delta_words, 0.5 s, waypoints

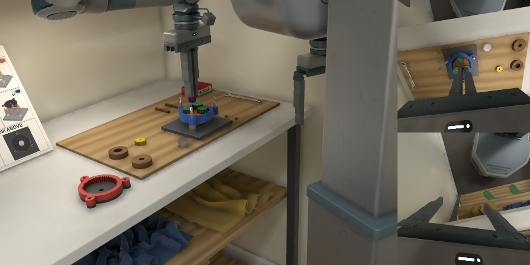R 296 454 1152, 0 100 0, -89 0 -45, 128. L -44 370 1161, -1 100 0, -65 0 -76, 7. Base. Camera 486, -3 39 92, 100 7 0

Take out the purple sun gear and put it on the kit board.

R left 1 tipaway 0 L left 91 down 33 near 49 cw 1 close 7 B500500500
